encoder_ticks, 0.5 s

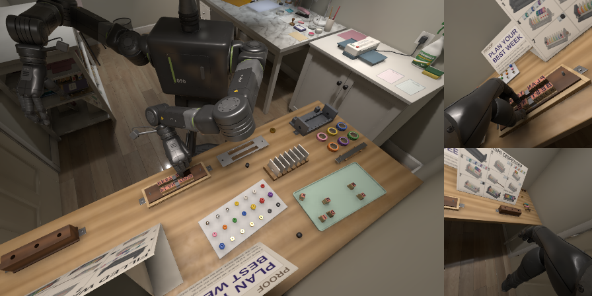R joints 57 114 -33 131 98 -65 29, 318 -400 241, 0 0 -100, 100 0 0, 96, tips 15 -12 123, 21 106 124, 4 106 125, -13 107 122, -28 104 102. L joints 97 -2 -111 111 64 -113 150, 382 8 41, 15 15 -98, -77 -60 -22, 3, tips 16 -34 125, 16 -59 126, 7 -45 63, -10 -42 56, -22 -42 51. Torso joints 276. Base. Camera 721 218 694, -58 -9 -81, -15 99 0
2692,3340,1671,3538,3168,1314,2377,96,15,-12,123,21,106,124,4,106,125,-13,107,122,-28,104,102,3155,2031,780,3314,2771,767,3757,3,16,-34,125,16,-59,126,7,-45,63,-10,-42,56,-22,-42,51,276,0,0,2048

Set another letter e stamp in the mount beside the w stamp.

2692,3340,1671,3538,3168,1314,2377,96,15,-12,123,21,106,124,4,106,125,-13,107,122,-28,104,102,3154,2029,780,3314,2771,766,3758,9,16,-30,125,16,-62,126,6,-44,63,-10,-42,56,-21,-41,52,276,0,0,2048
